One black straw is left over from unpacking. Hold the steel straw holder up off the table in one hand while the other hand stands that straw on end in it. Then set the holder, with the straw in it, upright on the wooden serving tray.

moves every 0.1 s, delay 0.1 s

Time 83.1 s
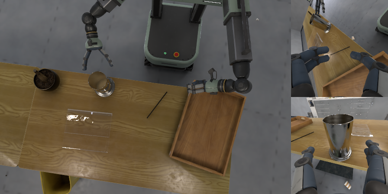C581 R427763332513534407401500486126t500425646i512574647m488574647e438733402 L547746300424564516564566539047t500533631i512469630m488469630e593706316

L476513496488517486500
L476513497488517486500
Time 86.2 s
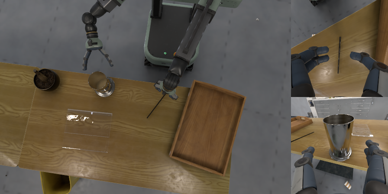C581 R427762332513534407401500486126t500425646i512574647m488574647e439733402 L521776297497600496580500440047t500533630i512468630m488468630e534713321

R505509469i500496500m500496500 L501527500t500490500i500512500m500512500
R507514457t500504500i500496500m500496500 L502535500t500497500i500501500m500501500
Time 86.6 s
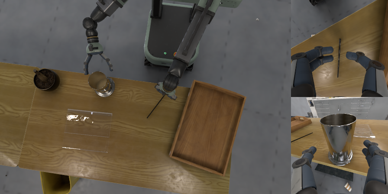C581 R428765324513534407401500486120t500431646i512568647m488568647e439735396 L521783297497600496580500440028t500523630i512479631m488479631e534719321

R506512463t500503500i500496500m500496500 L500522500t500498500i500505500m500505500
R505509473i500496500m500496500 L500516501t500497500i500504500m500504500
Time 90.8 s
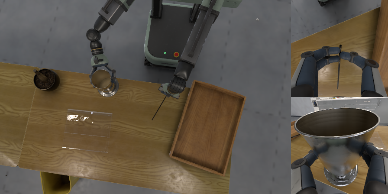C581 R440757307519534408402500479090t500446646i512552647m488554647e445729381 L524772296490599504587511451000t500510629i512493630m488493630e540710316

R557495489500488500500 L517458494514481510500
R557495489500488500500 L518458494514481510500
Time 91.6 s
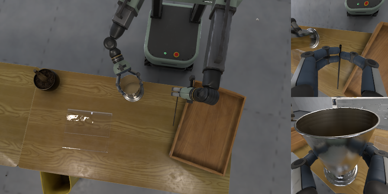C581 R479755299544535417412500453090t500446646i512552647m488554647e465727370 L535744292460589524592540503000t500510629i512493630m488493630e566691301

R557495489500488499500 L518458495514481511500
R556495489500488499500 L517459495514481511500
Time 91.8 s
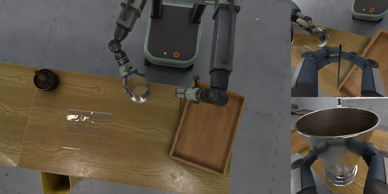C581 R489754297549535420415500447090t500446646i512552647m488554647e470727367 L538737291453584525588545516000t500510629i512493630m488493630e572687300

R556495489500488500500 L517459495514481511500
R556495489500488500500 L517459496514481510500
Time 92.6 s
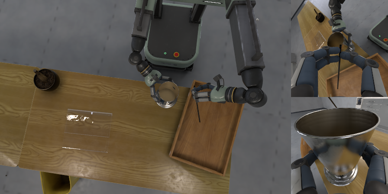C581 R524752290568534435431500428090t500446646i512552647m488554647e487725354 L548712288427564522561550561000t500510629i512493630m488493630e593677299

R556495488500489500500 L517459496514481511500
R556495488500489500500 L517460496514481510500
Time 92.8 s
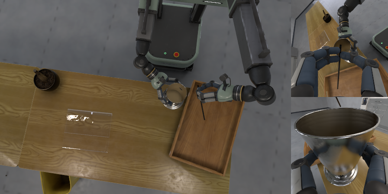C581 R533752288572535440436500424090t500446646i512552647m488554647e493725349 L550706287421558518551548571000t500510629i512493630m488493630e598675301

R556494488500488499500 L517459497513481510500
R556494489500488499500 L518461496513481510500
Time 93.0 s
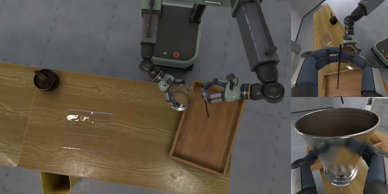C581 R544751285576535445442500419090t500446646i512552647m488554647e501725342 L554697286415551512538543582000t500510629i512493630m488493630e605671303

R556495489500488500500 L519464496513480510500
R556495489500488500500 L521468495514480510500
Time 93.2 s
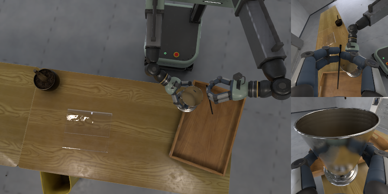C581 R551750284579534449446500416090t500446646i512552647m488554647e504724340 L556693285412547508529540587000t500510629i512493630m488493630e607670305

R557495489500488500500 L523473495514480511500
R557495489500488500500 L526478494514481511500
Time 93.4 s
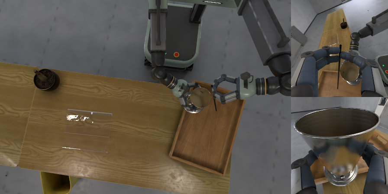C581 R561750282582535455452500412090t500446646i512552647m488554647e510724335 L559687284409542501517534592000t500510629i512493630m488493630e611668308

R556495488500489500500 L528482493513481511500
R553495489499489500500 L531487492513482510500
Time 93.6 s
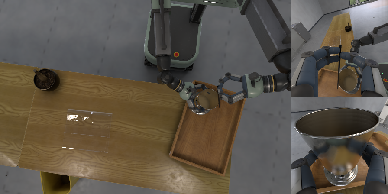C581 R570749280585535461458500409090t500446646i512552647m488554647e516724329 L563683283407536494505527596000t500510629i512493630m488493630e615667311

R548495490500490500500 L533491491511483509500
R538496493500492500500 L532496491508487506500
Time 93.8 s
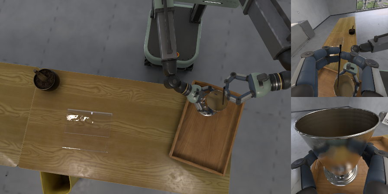C581 R581749278588535467465500406090t500446646i512552647m488554647e526723322 L569680281406531485491518598000t500510629i512493630m488493630e622668314

R527496495500495499500 L528499492505492504500
R514497497500497499500 L518500495
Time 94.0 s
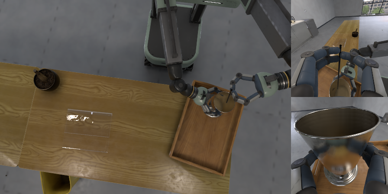C581 R587748277589535471469500405090t500446646i512552647m488554647e528723320 L573680280406529481484514598000t500510629i512493630m488493630e624668315

R506498499 L509500498
hold
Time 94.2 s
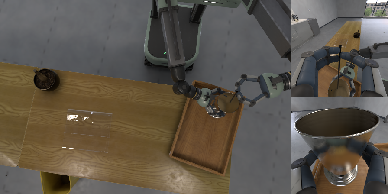C581 R590748276590534472471500404090t500446646i512552647m488554647e531723318 L577680278406528478481512597000t500510629i512493630m488493630e628669315

hold
hold
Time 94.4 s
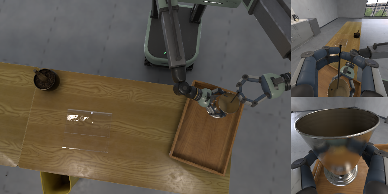C581 R590748276590534473471500404090t500446646i512552647m488554647e531723317 L578680278406527478481512597000t500510629i512493630m488493630e628669315

hold
hold
R498498501 L498499501
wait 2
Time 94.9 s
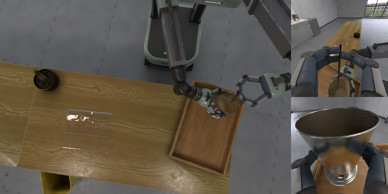C581 R590748276590534473471500404090t500446646i512552647m488554647e531723317 L578680278406527478481512597000t500510629i512493630m488493630e628669315

hold
hold
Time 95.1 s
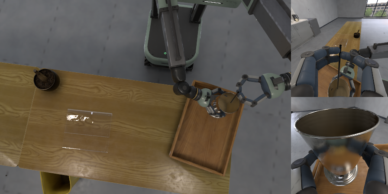C581 R590748276590534473471500404090t500446646i512552647m488554647e531723317 L578680278406527478481512597000t500510629i512493630m488493630e628669315

L500507501
L502518501
L504536501
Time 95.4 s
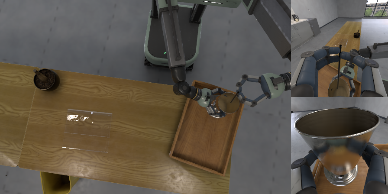C581 R590748276590534473471500404090t500446646i512552647m488554647e531723317 L578681278406527478481512597000t500510629i512493630m488493630e628671315

L506552501
L507564501
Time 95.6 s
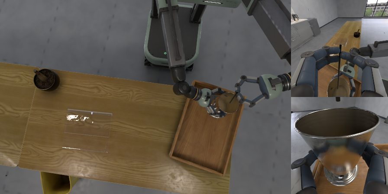C581 R590748276590534473471500404090t500446646i512552647m488554647e531723317 L579687278406527478481512597000t500510629i512493630m488493630e629677315

L508570502
L508570502
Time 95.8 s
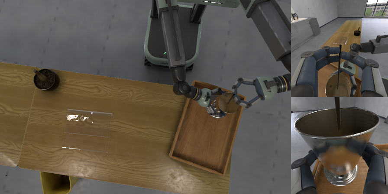C581 R590748276590534473471500404090t500446646i512552647m488554647e531723317 L580698278406527478481512597000t500510629i512493630m488493630e630687316

L508566502
L506554501
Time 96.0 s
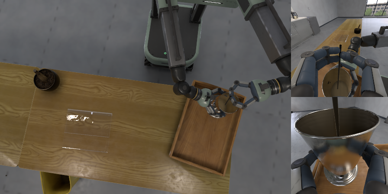C581 R590748276590534473471500404090t500446646i512552647m488554647e531723317 L581710279406527478481512597000t500510629i512493630m488493630e631697316

L504540501
L503528501
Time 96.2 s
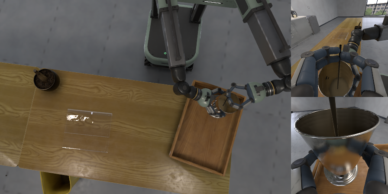C581 R590748276590534473471500404090t500446646i512552647m488554647e531723317 L582719279406527478481512597000t500510629i512493630m488493630e632703316

L502520501
L501511501500500499500
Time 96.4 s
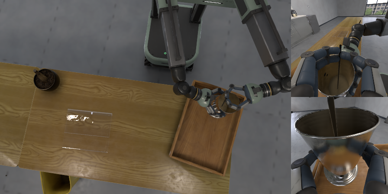C581 R590748276590534473471500404090t500446646i512552647m488554647e531723317 L583723279406527478481512597000t500510629i512493630m488493630e632706316

L500505501
hold
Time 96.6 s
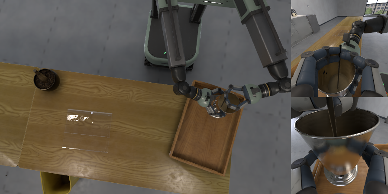C581 R590748276590534473471500404090t500446646i512552647m488554647e531723317 L583725279406527478481512597000t500510629i512493630m488493630e632707316

hold
hold
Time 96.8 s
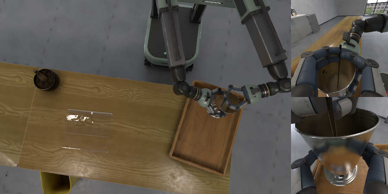C581 R590748276590534473471500404090t500446646i512552647m488554647e531723317 L583726279406528478481512597000t500510629i512493630m488493630e632707316

Lt500498499i500501500m500501500
Lt500501500i500501500m500501500
Lt500502500i500498500m500498500
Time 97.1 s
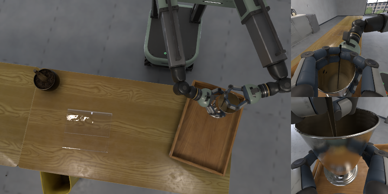C581 R590748276590534473471500404090t500446646i512552647m488554647e531723317 L583726279406528478481512597000t500510629i512493630m488493631e632707316

Lt500505500i500495500m500495500
Lt500510500i500488500m500488500
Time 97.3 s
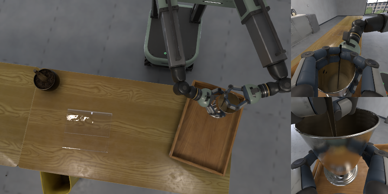C581 R590748276590534473471500404090t500446646i512552647m488554647e531723317 L583726279406528478481512597000t500511629i512493630m488493630e632707316

Lt500520500i500479500m500482500
Lt500521503i500478503m500478503
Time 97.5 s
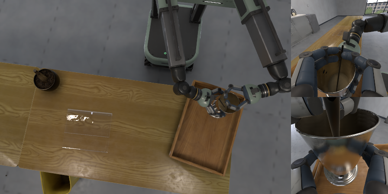C581 R590748276590534473471500404090t500446646i512552647m488554647e531723317 L583726279406528478481512597014t500517629i512486630m488486630e632707316

Lt500515503i500483503m500482503
Li500491503
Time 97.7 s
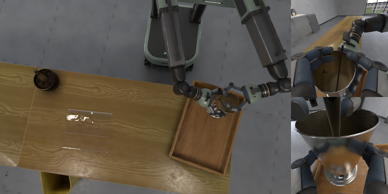C581 R590748276590534473471500404090t500446646i512552647m488554647e531723317 L583726279406528478481512597035t500528630i512475631m488476631e632707316

hold
hold
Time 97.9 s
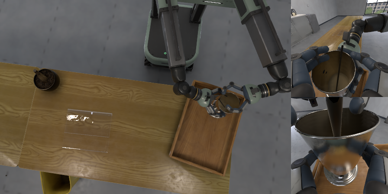C581 R590748276590534473471500404090t500446646i512552647m488554647e531723317 L583726279406528478481512597051t500535632i512467634m488466633e632707316

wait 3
L502498501
L507495502
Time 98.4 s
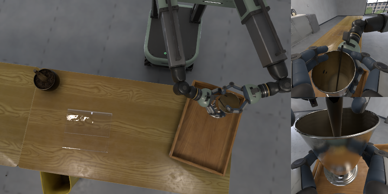C581 R590748276590534473471500404090t500446646i512552647m488554647e531723317 L583726279406528478481512597052t500535632i512466634m488466633e632707316

R499501501 L518491505
R500507501 L531486508
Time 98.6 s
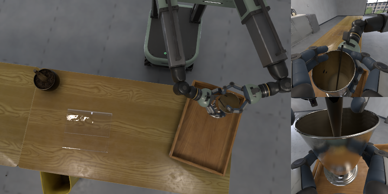C581 R590748276590534473471500404090t500446646i512552647m488554647e531723317 L584725279406528478481512597052t500535632i512466634m488466633e634707316

R500518501 L543484511
R500531500 L551484513
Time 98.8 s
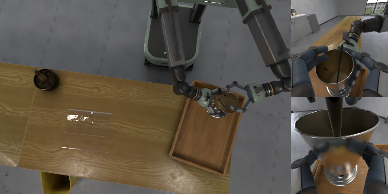C581 R590749276590534473471500404090t500446646i512552647m488554647e531724318 L588724280407528478481512597052t500535632i512466634m488465633e636706317

R499539500 L554487513
R499540500 L554490513
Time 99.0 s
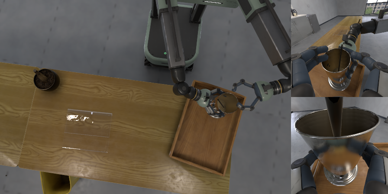C581 R590753276590534473471500404090t500446646i512552647m488554647e531728317 L596721282407528478481512597052t500535632i512466634m488465633e643704318

R499534501 L547492512
R499524501 L536494510
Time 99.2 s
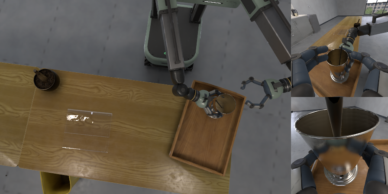C581 R590760276590534473471500404090t500446646i512552647m488554647e531734317 L605719284407528478481512597052t500535632i512466634m488465633e651702320

R499516501 L523496507
R499511500
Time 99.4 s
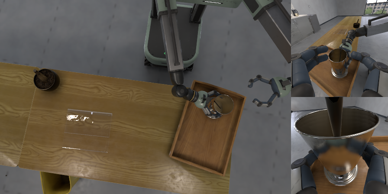C581 R590765276590534473471500404090t500446646i512552647m488554647e531738317 L612719286407528478481512597052t500535632i512466634m488465633e657701321

R499508500
hold
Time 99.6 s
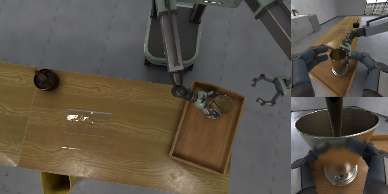C581 R590768276590534473471500404090t500446646i512552647m488554647e531741317 L615718286406528478481512597052t500535632i512466634m488465633e659701322

hold
hold
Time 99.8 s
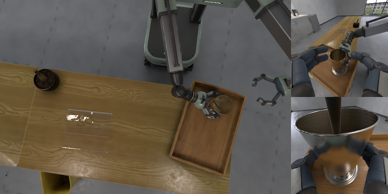C581 R590768276590534473471500404090t500446646i512552647m488554647e531741317 L615718286406528478481512597052t500535632i512466634m488465633e659701322

hold
hold
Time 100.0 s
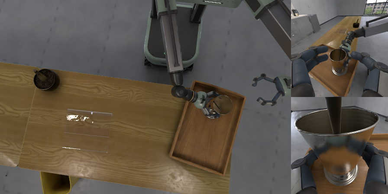C581 R590768276590534473471500404090t500446646i512552647m488554647e531741317 L615718286406528478481512597052t500535632i512466634m488465633e659701322

L499499499
hold
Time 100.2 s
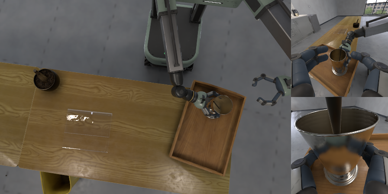C581 R590768276590534473471500404090t500446646i512552647m488554647e531741317 L615718286406528478481512597052t500535632i512466634m488465633e659701321

hold
hold
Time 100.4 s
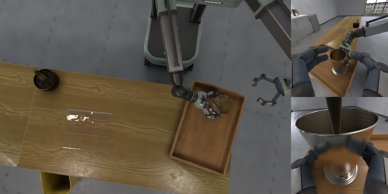C581 R590768276590534473471500404090t500446646i512552647m488554647e531741317 L615718286406528478481512597052t500535632i512466634m488465633e659701321

hold
R500501501t500516500i500486500m500486500 Lt500504508i500492512m500493512
Rt500500501i500500501m500500501 Lt500517512i500476512m500477513
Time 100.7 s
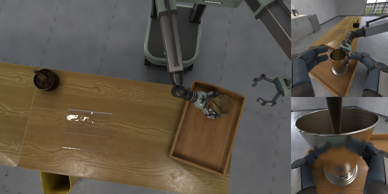C581 R590768276590534473471500404090t500446646i512552647m488554647e531741317 L615718286406528478481512597055t500536634i512464637m488463636e659701321

Rt500498500i500502500m500502500 Lt500523511
Rt500496500i500504500m500504500 Lt500519506i500485503m500486503
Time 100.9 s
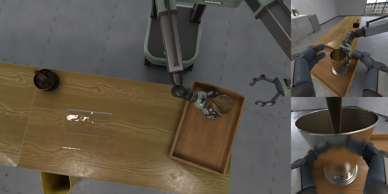C581 R590768276590534473471500404094t500444646i512554647m488556647e531741317 L615718286406528478481512597078t500546642i512451645m488451645e659701321

R500500500t500490500i500510500m500510500 Li500492501m500492501
Rt500481499i500520499m500515500 Lt500505500
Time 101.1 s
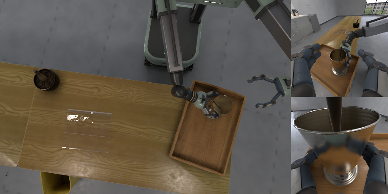C581 R590769276590534473471500404101t500440646i512558647m488560647e531741317 L615718286406528478481512597101t500559646i512441647m488442647e659701321

Rt500487500i500516499m500511500
Rm500509499
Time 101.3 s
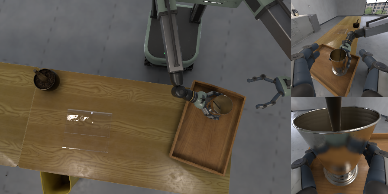C581 R590769276590534473471500404122t500429646i512569647m488568647e531741317 L615718286406528478481512597104t500561646i512439647m488439647e659701321

Rt500497500i500502500m500504500
Rt500498500
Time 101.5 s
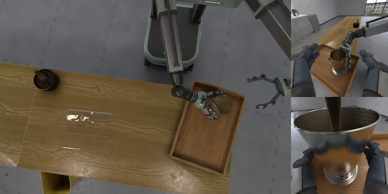C581 R590769276590534473471500404126t500426646i512574646m488574646e531741317 L615718286406528478481512597105t500562645i512439647m488439647e659701321

hold
hold
hold
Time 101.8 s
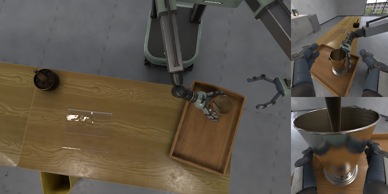C581 R590769276590534473471500404126t500425646i512574646m488574647e531741317 L615718286406528478481512597105t500562645i512439647m488439647e659701321

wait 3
R497498501
R492495502
R483490505
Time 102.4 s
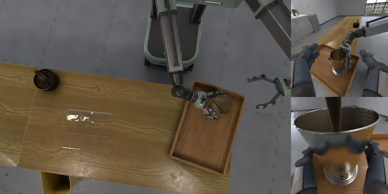C581 R589768277590534473471500404126t500425646i512574646m488574647e530741317 L615718286406528478481512597105t500562645i512439647m488439647e659701321

R472483508
R463475511
